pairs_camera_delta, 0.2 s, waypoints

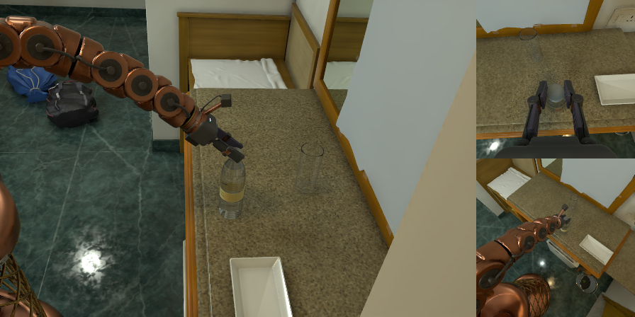R -5 -18 1102, 72 51 48, 8 63 -78, 30. Camera 889, 7 -78 -62

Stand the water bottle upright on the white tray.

position x=+0 y=+0 z=+0 grip=-29
